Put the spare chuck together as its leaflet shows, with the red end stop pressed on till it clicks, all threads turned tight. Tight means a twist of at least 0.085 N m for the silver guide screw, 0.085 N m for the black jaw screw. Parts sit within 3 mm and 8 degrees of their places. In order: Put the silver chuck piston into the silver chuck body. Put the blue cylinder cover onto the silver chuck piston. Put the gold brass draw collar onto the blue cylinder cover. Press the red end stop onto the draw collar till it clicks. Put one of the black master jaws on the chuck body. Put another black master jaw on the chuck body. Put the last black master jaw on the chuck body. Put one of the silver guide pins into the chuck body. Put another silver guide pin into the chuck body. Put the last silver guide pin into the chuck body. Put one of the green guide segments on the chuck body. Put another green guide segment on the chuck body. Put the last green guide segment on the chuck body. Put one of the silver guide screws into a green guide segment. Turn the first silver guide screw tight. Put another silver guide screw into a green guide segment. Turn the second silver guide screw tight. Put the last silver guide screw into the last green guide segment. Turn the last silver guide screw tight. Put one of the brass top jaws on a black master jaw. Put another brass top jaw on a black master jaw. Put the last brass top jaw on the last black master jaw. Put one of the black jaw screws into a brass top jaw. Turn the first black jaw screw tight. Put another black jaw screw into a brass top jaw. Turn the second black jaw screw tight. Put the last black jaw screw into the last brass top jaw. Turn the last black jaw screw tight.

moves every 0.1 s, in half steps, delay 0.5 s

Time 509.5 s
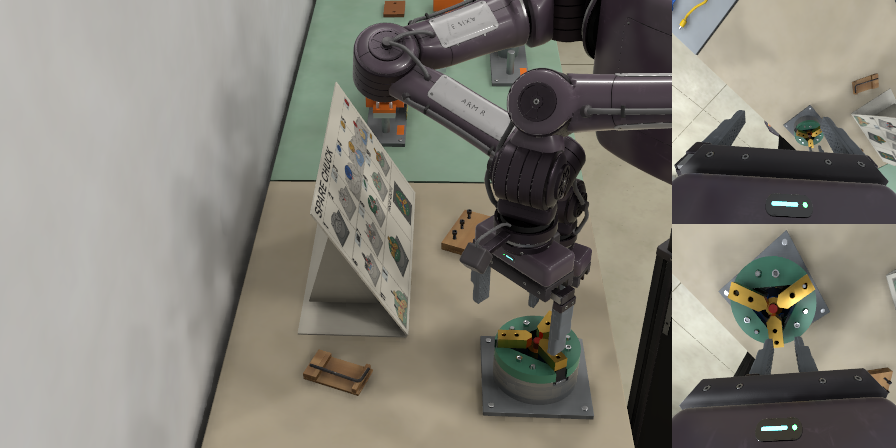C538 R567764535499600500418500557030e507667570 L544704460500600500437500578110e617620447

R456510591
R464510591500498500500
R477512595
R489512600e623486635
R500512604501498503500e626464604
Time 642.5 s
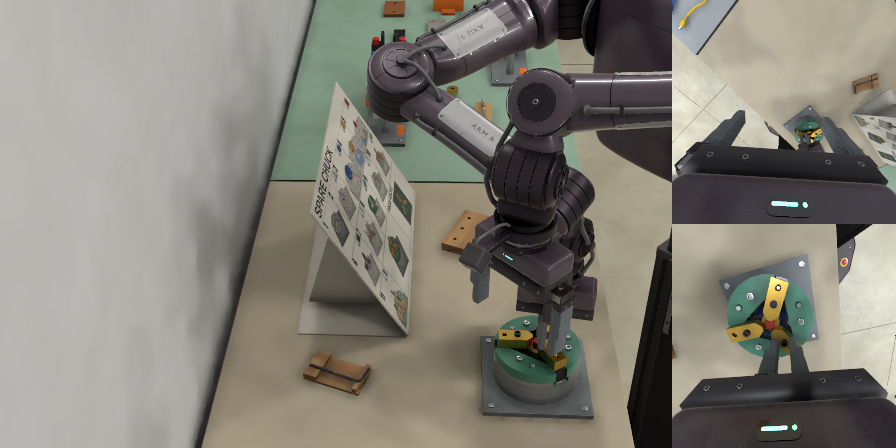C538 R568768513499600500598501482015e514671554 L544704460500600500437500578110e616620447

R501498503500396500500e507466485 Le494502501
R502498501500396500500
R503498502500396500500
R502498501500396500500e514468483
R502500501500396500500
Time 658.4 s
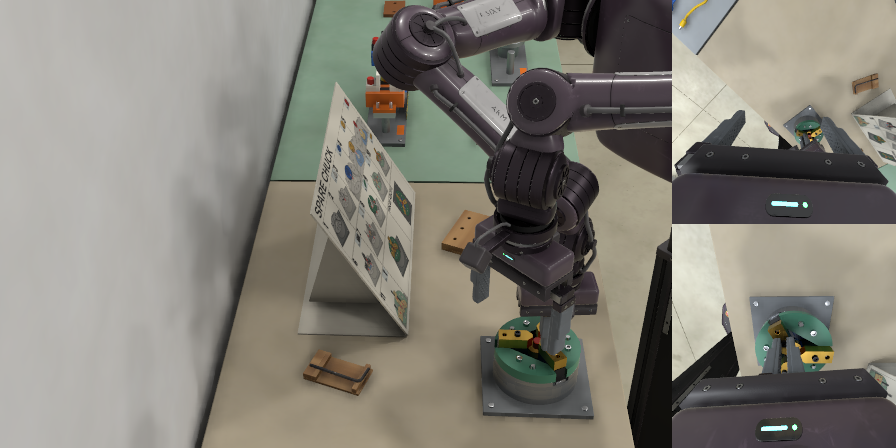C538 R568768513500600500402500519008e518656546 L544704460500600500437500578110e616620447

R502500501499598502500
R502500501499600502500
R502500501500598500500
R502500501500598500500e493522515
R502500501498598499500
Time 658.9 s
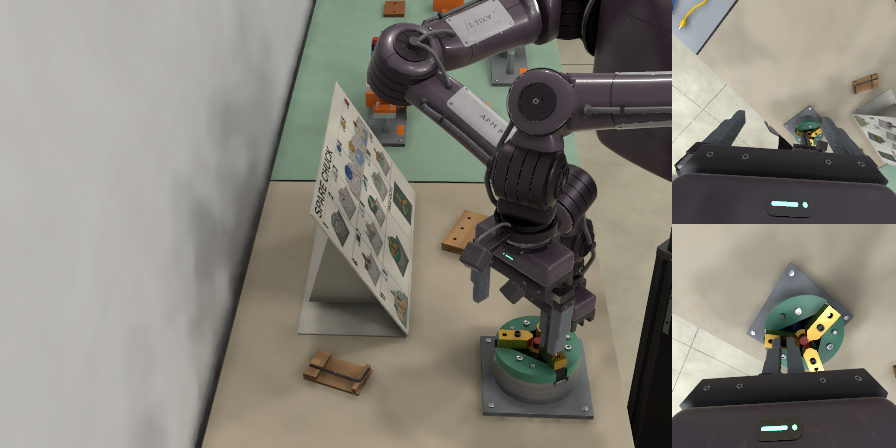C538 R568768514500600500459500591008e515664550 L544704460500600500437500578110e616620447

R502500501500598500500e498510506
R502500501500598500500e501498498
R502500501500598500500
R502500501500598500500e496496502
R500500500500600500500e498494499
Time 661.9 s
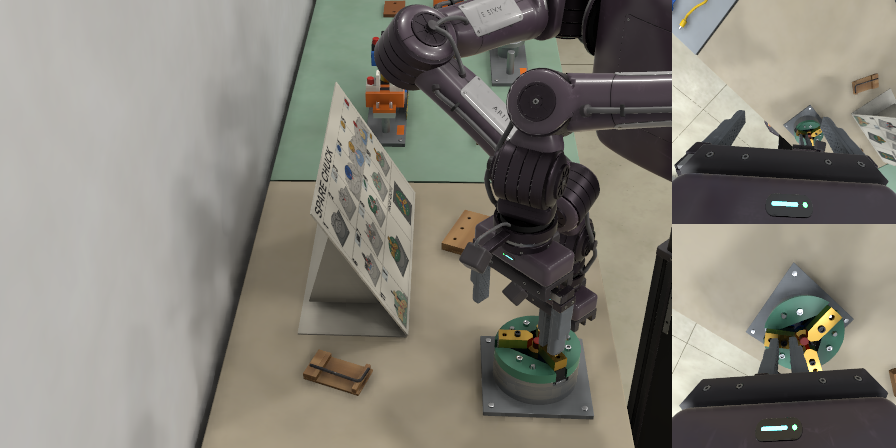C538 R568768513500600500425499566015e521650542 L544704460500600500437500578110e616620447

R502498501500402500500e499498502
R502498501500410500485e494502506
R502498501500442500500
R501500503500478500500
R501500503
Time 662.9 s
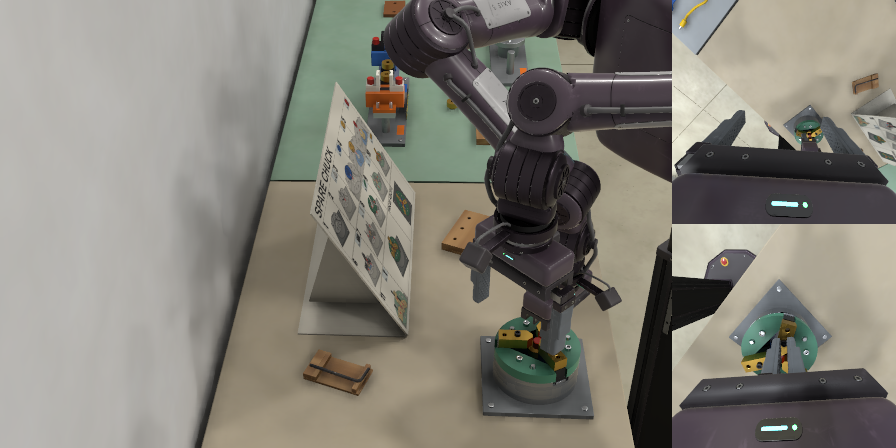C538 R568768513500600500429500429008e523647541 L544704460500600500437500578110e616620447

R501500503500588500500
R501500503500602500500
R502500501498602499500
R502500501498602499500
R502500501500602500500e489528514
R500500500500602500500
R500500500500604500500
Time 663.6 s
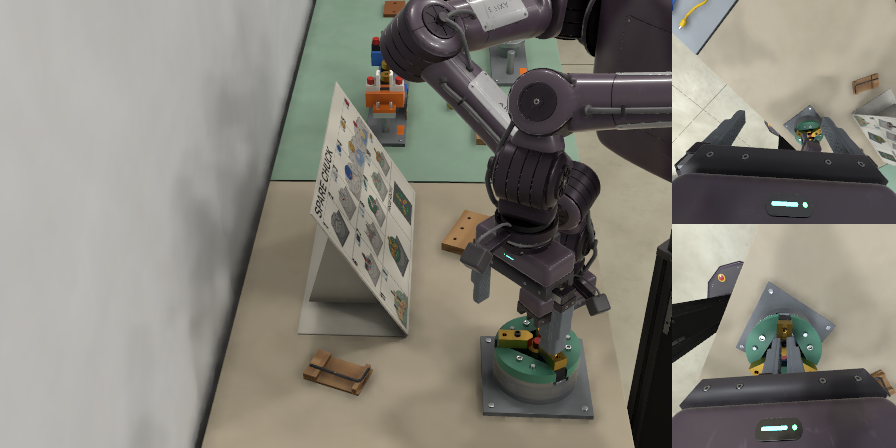C538 R568768513500600500410500456008e521650543 L544704460500600500437500578110e616620447

R502500501500604500500
R502500501499604502500
R502500501500604500500e494524513
R502500501500604500500
R502500501500604500500
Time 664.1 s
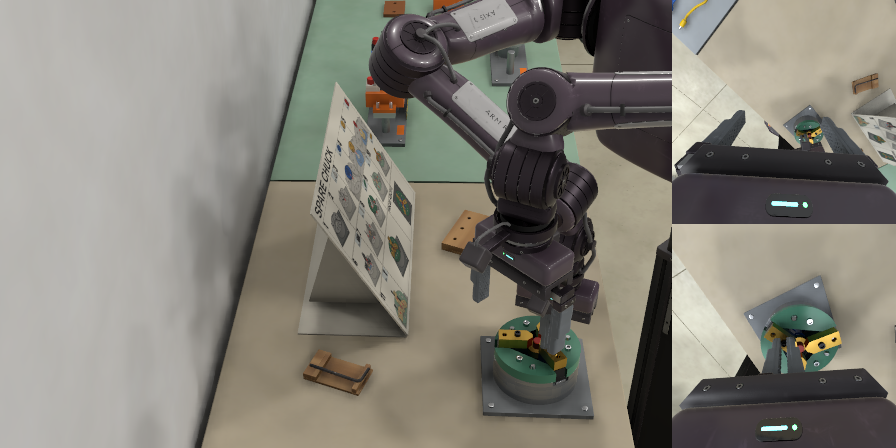C538 R568768514500600500420500559008e516661549 L544704460500600500437500578110e616620447

R502500501500604500500
R502500501500602500500e496524514
R502500501500598500500e500500500
R502500501499576502500e500492496
R502500501499548502500
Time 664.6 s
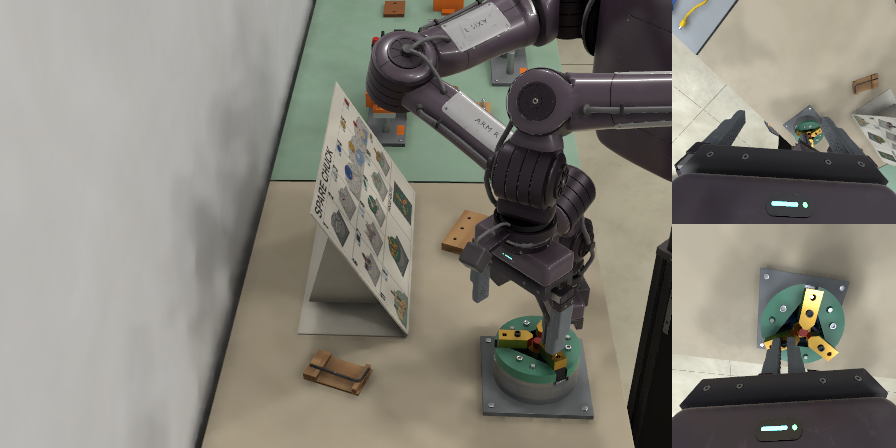C538 R568768514500600500496500600009e515667552 L544704460500600500437500578110e616620447

R502500501500522500500
hold
hold
R500500500500502500510
R500500500500502500508
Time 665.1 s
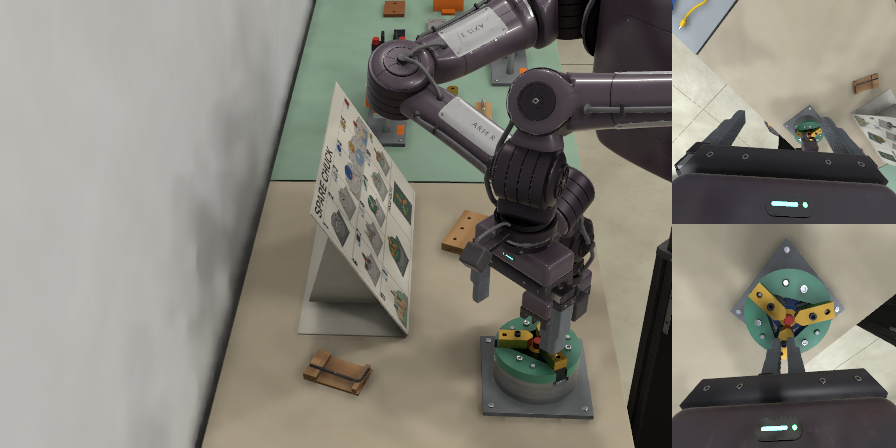C538 R568768514499600500578500562009e515671554 L544704460500600500437500578110e616620447

hold
hold
hold
hold
R502496504
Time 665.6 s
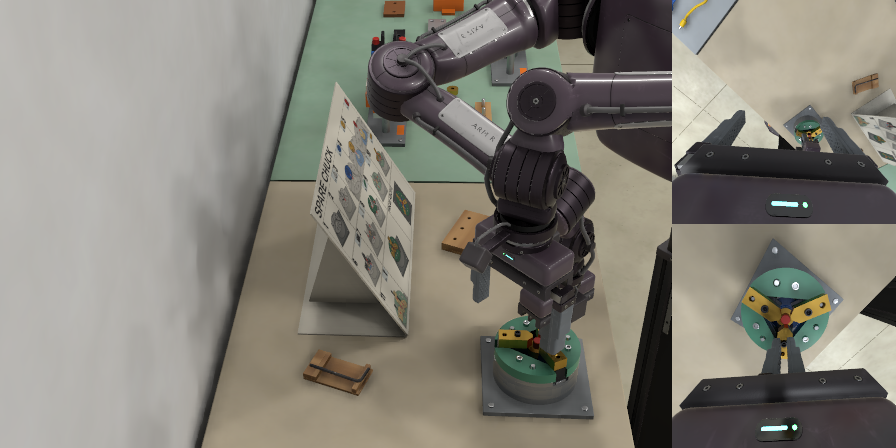C538 R568768514500600501582500557008e515671554 L544704460500600500437500578110e616620447

R502490504
R501482503e496478500
R497472508e494458498
R490462520500500500540e487452513
R477456533500500500540e475458539
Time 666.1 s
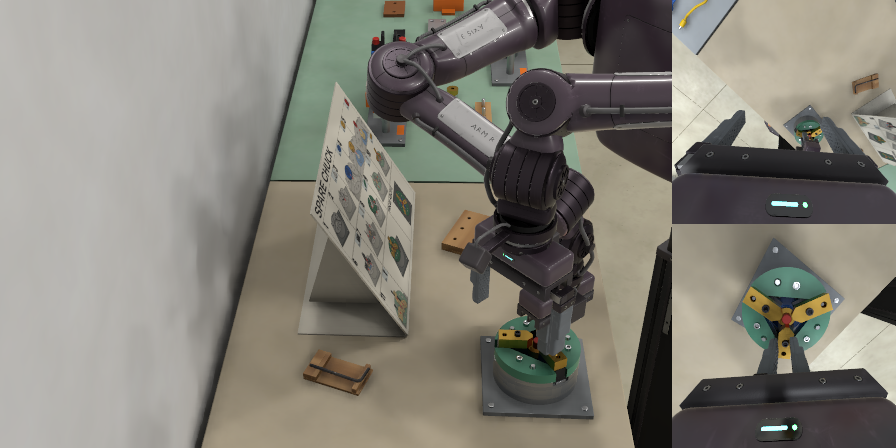C538 R568768513500600500582500557017e514671554 L544704460500600500437500578110e616620447

R464454548500500500540e469464563 Le494504501
R455454564500500500538e467464586 Le496504500
R447454573e469464604
R444456576e477464614
R450460570
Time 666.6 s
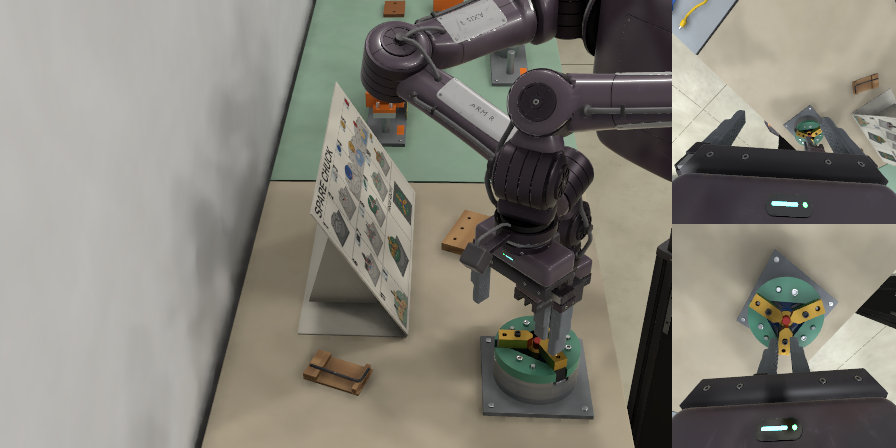C538 R565760517500600500582500557022e512661557 L544704460500600500437500578110e616620447

R458466559
R468472546
R479480529
R489490514
R498496506
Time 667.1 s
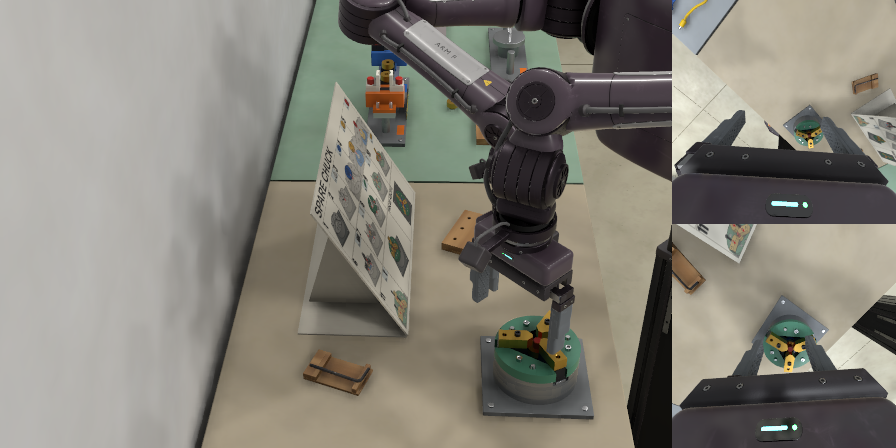C538 R551747536500600500582500557060e505652586 L544704461500600500437500578110e616620447

hold
hold
hold
hold
hold
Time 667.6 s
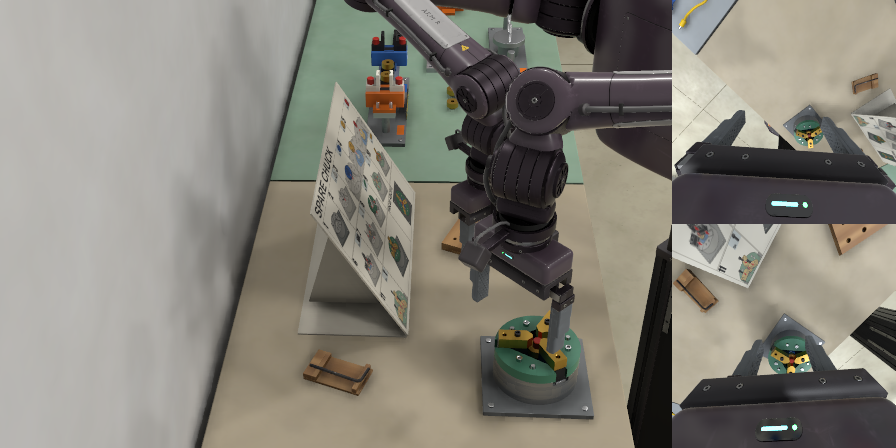C538 R546743544500600500582500557060e506650600 L544704461500600500437500578110e616620447

R506500499
hold
R503498499
hold
hold
hold
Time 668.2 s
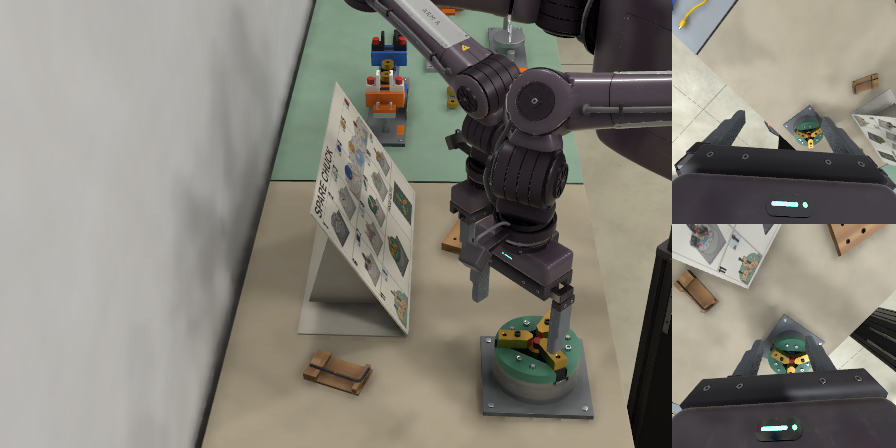C538 R546743544500600500582500557060e506650600 L544704461500600500437500578110e616620447

hold
hold
hold
hold
hold
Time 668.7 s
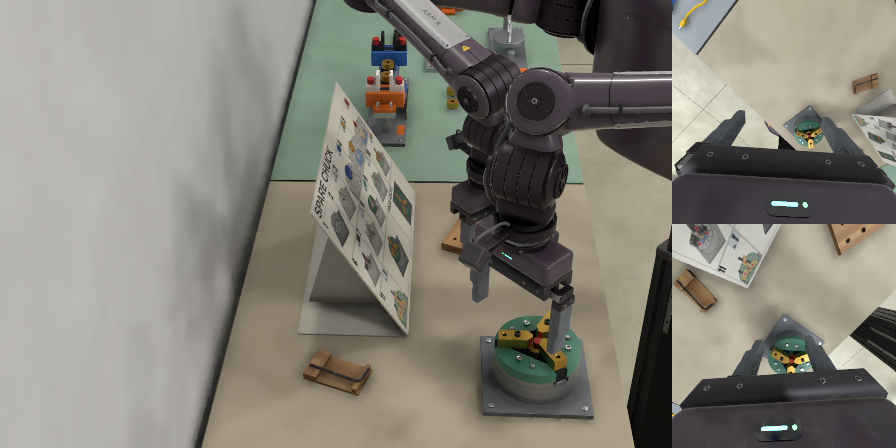C538 R546743544500600500582500557060e506650600 L544704460500600500437500578110e616620447

hold
hold
hold
hold
hold
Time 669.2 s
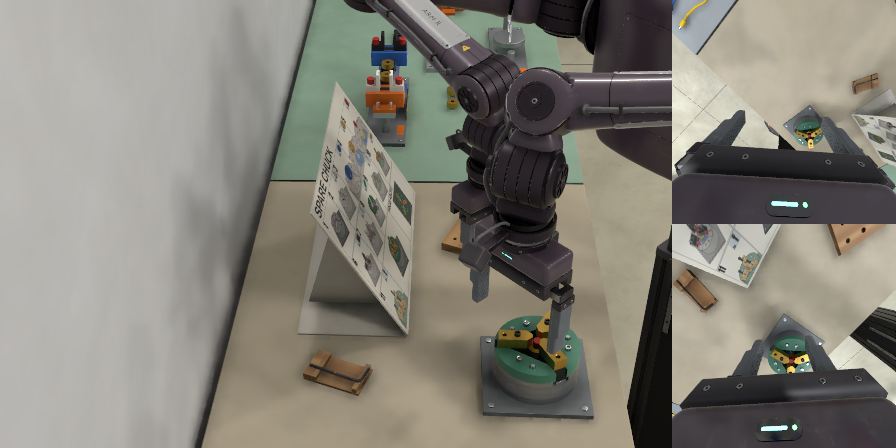C538 R546743544500600500582500557060e506650600 L544704460500600500437500578110e616620447

done
